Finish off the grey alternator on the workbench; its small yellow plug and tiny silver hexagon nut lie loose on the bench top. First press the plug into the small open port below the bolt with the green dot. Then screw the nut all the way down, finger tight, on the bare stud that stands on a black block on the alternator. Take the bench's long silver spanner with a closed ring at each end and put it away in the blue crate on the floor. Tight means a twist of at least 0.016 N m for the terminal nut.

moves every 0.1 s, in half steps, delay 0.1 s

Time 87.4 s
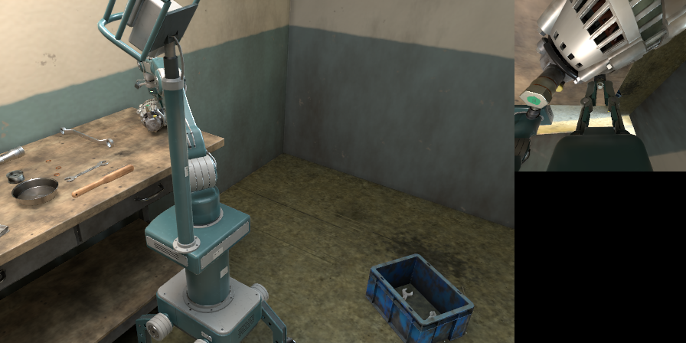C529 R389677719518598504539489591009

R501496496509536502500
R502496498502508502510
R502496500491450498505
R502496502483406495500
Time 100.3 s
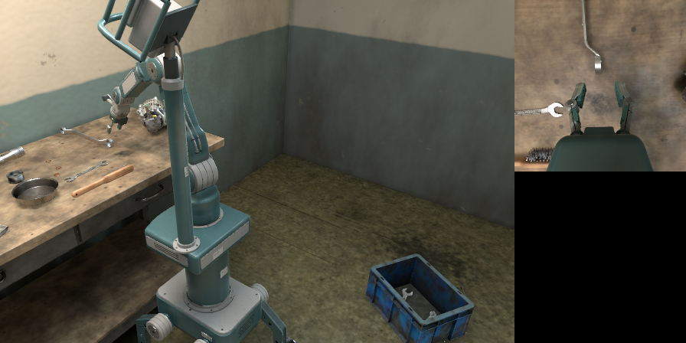C529 R348688673459585532561500579042

R493516507500500502500
R500502502
R502496500
hold
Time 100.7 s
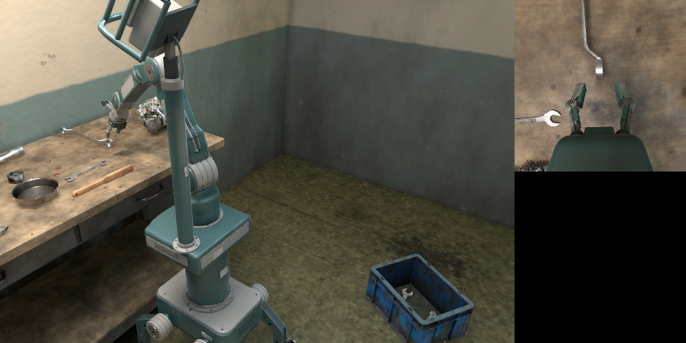C529 R346692674458585532561500579042

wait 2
R496512503500498500495
R489528506500496500490
R484538511
R484536511500498500496
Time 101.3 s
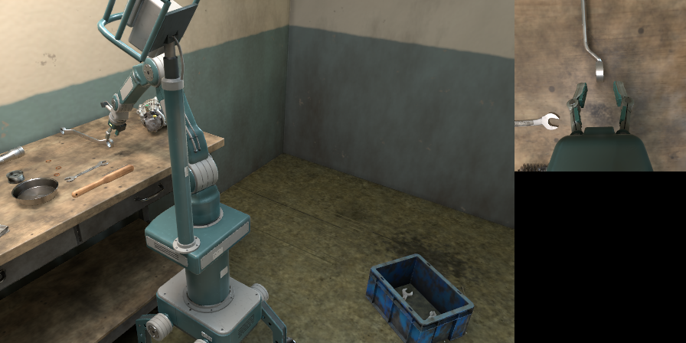C529 R344695675458585532560500580033

R488530511
R491520508
R496508503
R500500500
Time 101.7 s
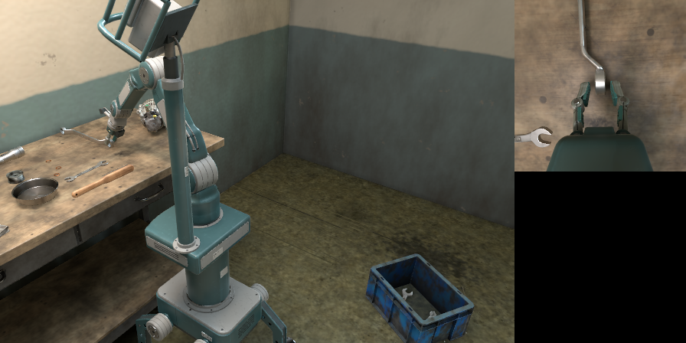C529 R341702677458585531559500581030

hold
R502496500500500502470
hold
hold
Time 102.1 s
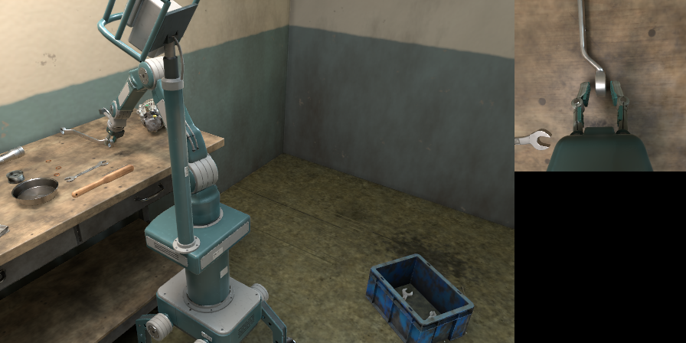C529 R341703677457585531559500581030

R502498500
hold
hold
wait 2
R502472500500500498500
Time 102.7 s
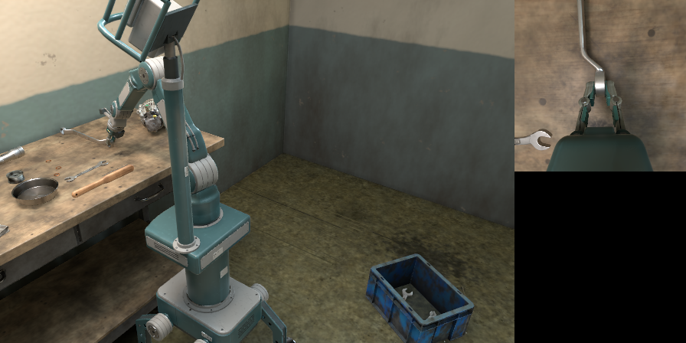C529 R341703677457585532559500580014

R502444500500498498500
R500410500500496498500
R502390500500496498500
R502382500498496498500
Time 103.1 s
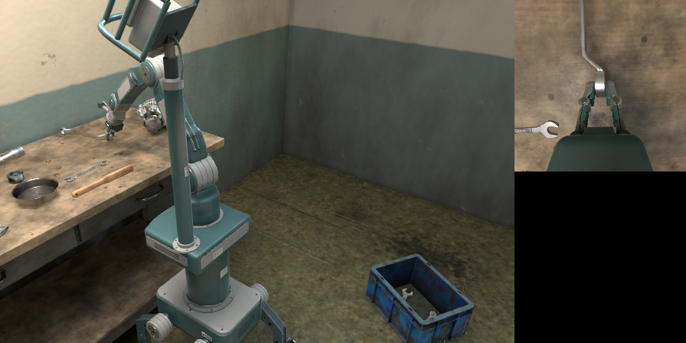C529 R341690677459586530558500581014

R502386500497496496500
R502388500497496496500
R502388500498496498500
R502388500497496496500
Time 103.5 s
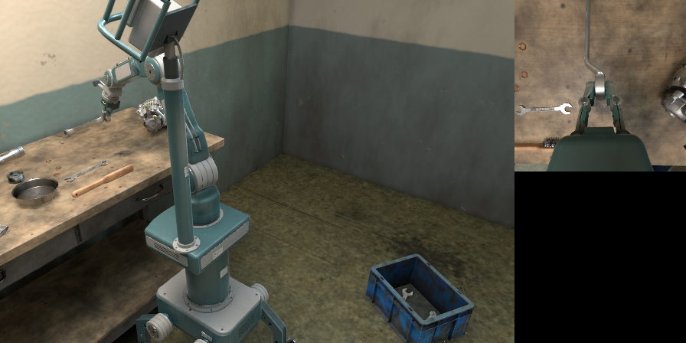C529 R341669677461588527556500583014

R502388498499494496500
R505390495500494498500
R511388492498496498500
R519394484498498498500
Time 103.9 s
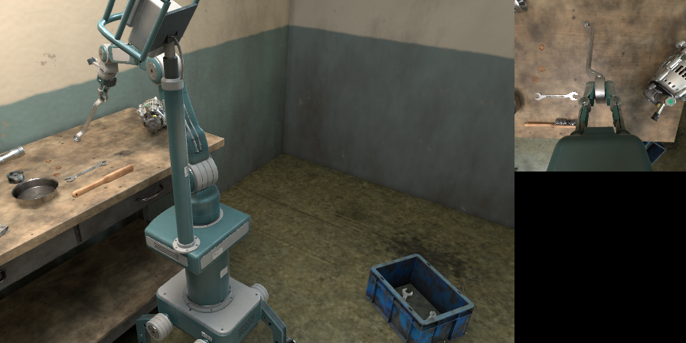C529 R341647677463590524553499585014

R529390474498498500500
R536394466501498504500
R541396461501498506500
R544404458501498504500
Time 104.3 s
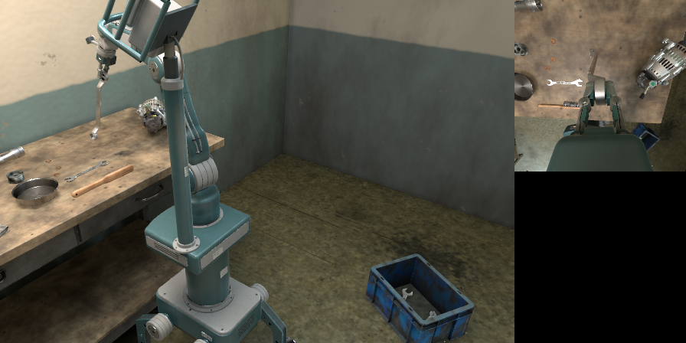C529 R347625672465591521551499586014

R546402458
R546404458503500504500
R546406458502500502500
R546406456
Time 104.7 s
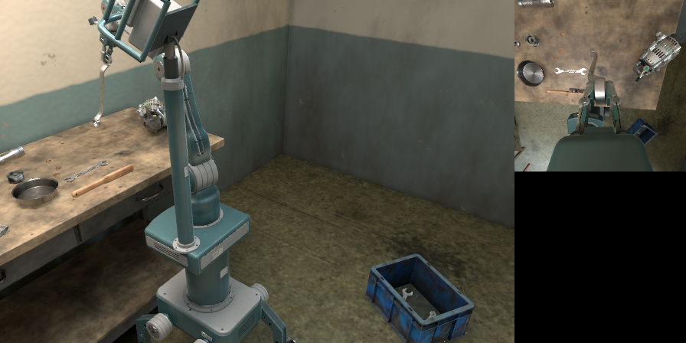C529 R356606662466592520550500586013

R544410458501500504500
R538422466
R530442476501500504500
R516466487
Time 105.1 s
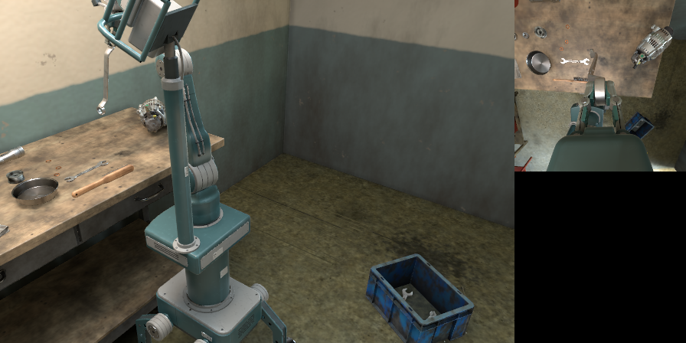C529 R365589654467592520550499587013

hold
hold
hold
hold
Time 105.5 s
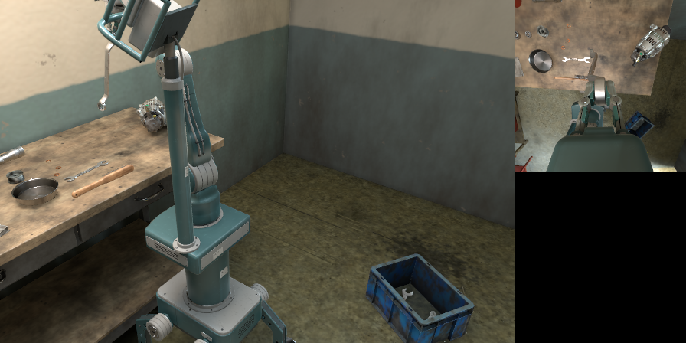C529 R367585652466592520550499587013

R504492499501500506500
B499499499
B496495497
B491490494
B486485490
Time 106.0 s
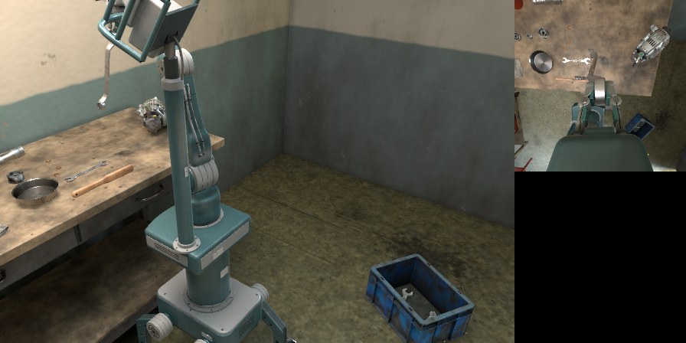C529 R368585652465592521550499586013

B481480486
B477475483
B472470480
B468467478
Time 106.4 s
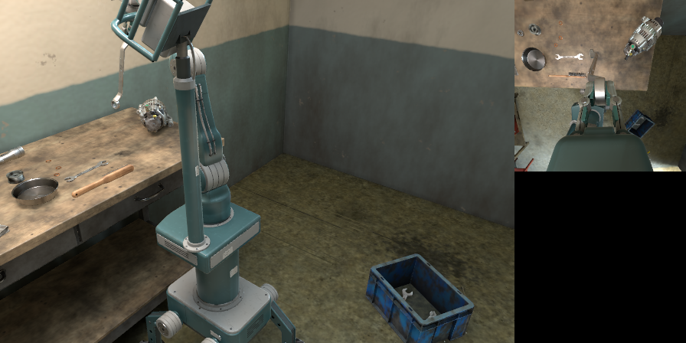C529 R385585659466592522554499584013

B465464475
B462461472
B458457470
B456454469
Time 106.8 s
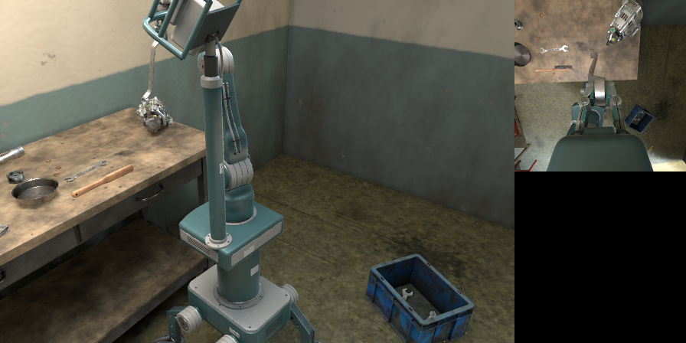C529 R410586666468592524560500580013

B453452467
B452451465
B450450464
B449448464
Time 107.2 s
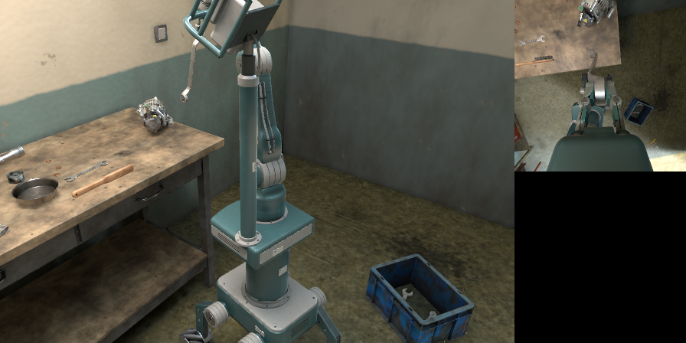C529 R449586674471592528568500574013

B449448464
B449448464
R504492497501500504500 B450449464
B451450465
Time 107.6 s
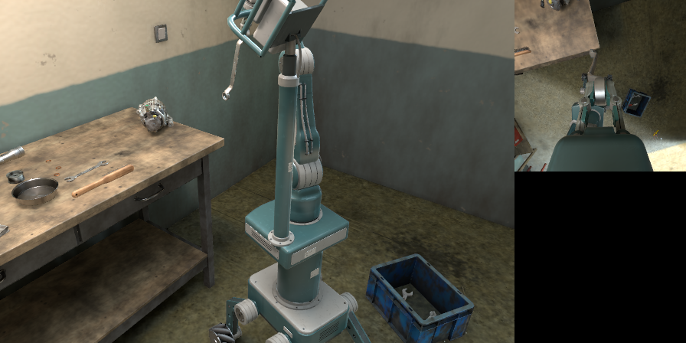C529 R491586679474592531575499566013

B453452467
B455454468
R499490496 B458456469
B461459471
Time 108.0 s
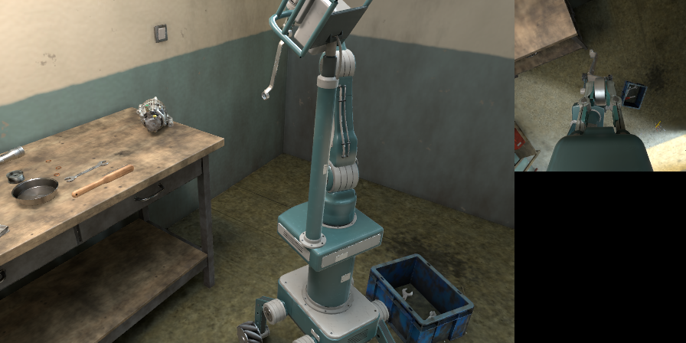C529 R531586678477591533581500558013

B464462474
B467466477
B471470480
B476475482
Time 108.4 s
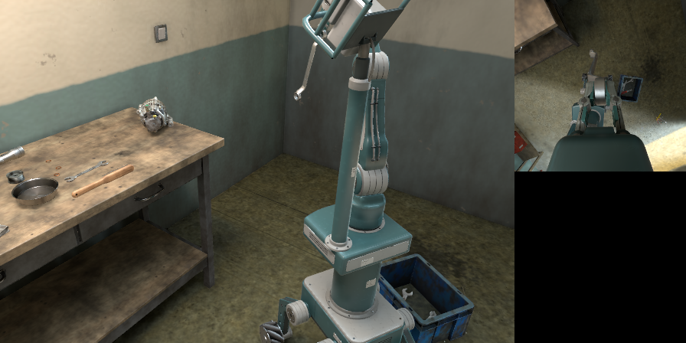C529 R563586675479591535586500551013

B481479485
B485484489
B489489492
B494494496
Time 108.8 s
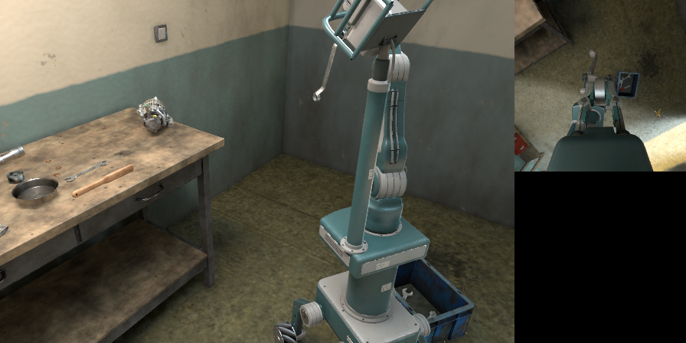C529 R580586672481591536588500547013

hold
hold
hold
hold
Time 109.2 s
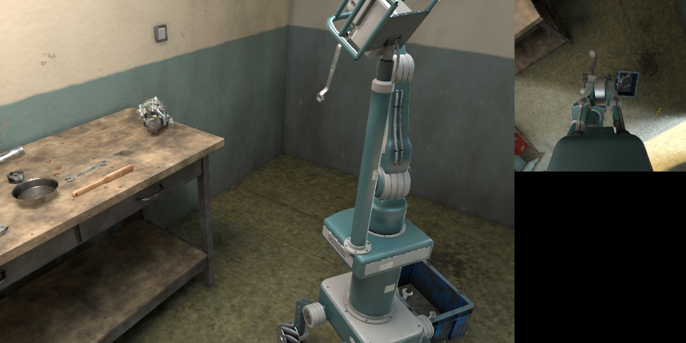C529 R582586672481591536588500547013

hold
R520510498502496502500
R541530502500492500500
R566552505499490496500
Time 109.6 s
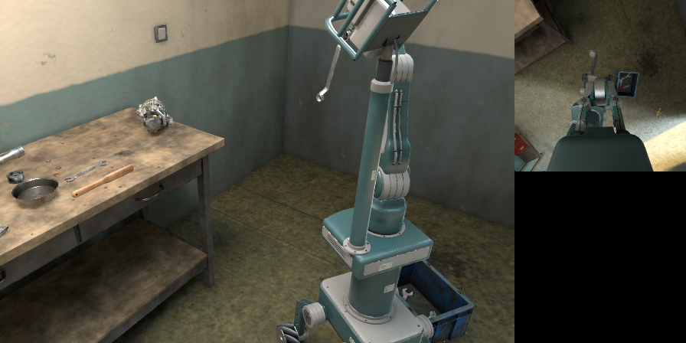C529 R583587672481591536588500548013

R581566508499486494500
R589578504499484494500
R588584502497484496500
R586586499497484496500
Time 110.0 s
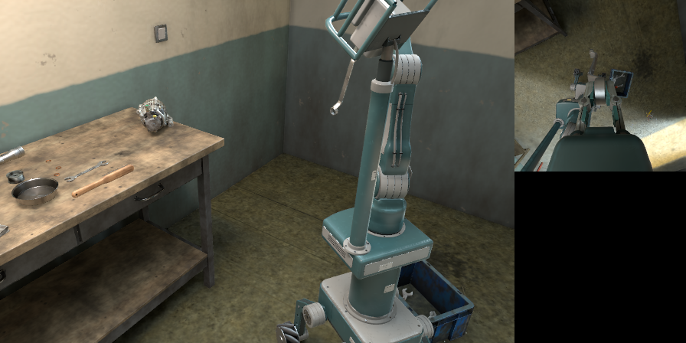C529 R599603674481593533583497556013

R583588495497484496500
R580588490497484495500
R579590488497484495500
R577592486497486496500
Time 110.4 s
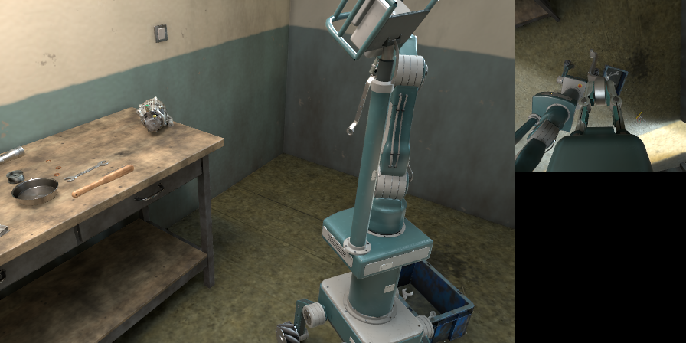C529 R617624674482594529575494565013

R572592485495486497500
R572594481495484497500
R569594480495484497500
R567594478496484499500
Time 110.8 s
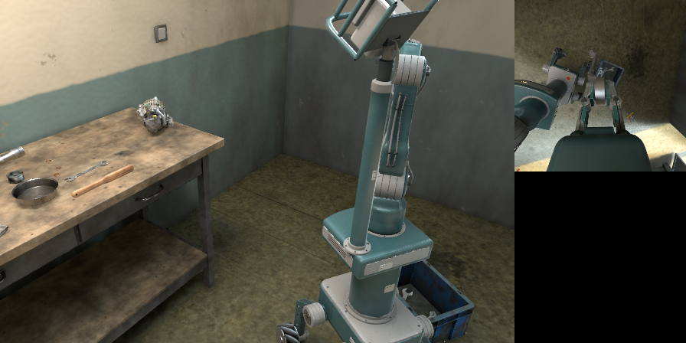C529 R635649671483595525566493575013

R567594476496486499500
R564596475498486498500
R562596473497484496500
R559596471495484497500
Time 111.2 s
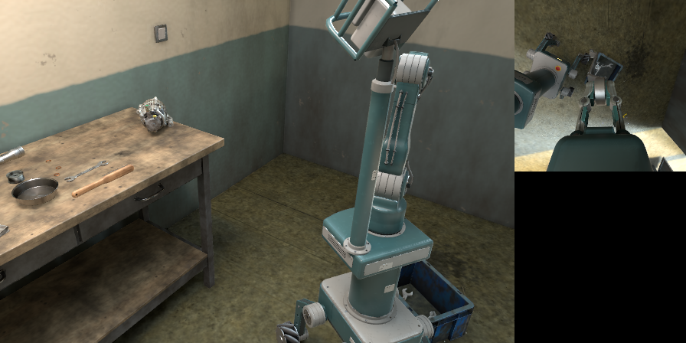C529 R647669667483596522559492581013

R557598470496486499500
R555598470496486499500
R553600469496484499500
R550602467496484499500
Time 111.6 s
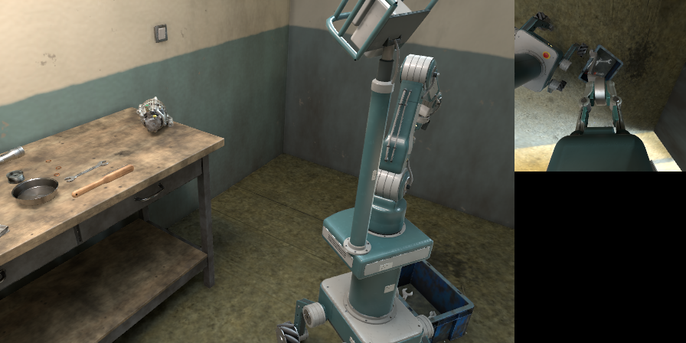C529 R660693662483597518549492587013

R548600468496484499500
R548602466494484499500
R544602466496486499500
R542602465496486499500
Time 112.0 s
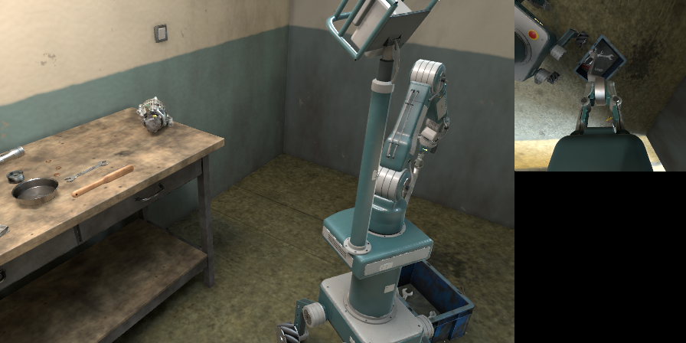C529 R671717655484598514538493592013

R540602465496484499500
R538604466496484501500
R536606466496486501500
R534608465496486499500
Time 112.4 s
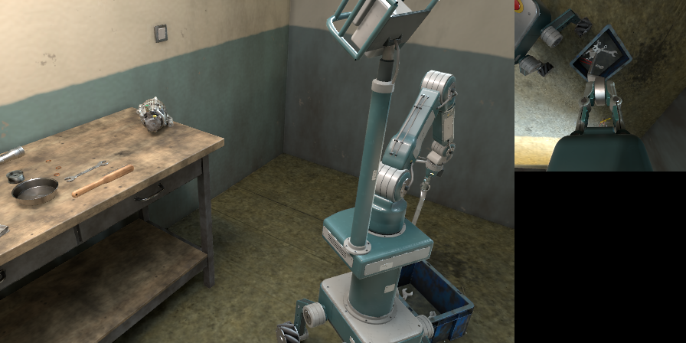C529 R681742648484598511527494596013

R532608467496484499500
R528610470496484499500
R525610470496484499500
R521606473496484501500
